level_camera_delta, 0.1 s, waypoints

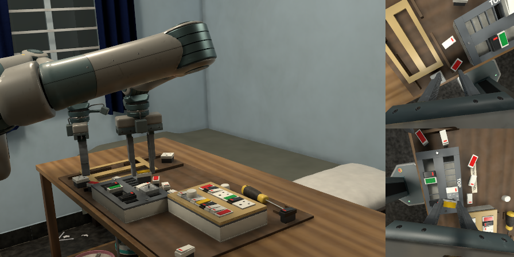R -172 420 1284, 0 100 0, 95 0 30, 44. L -387 463 1462, 1 100 -1, 23 -1 -97, 55. Base. Camera 544, -1 23 97, 100 6 0

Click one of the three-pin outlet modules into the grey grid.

R479508557501471500491 L466508541500462501500 B500500500
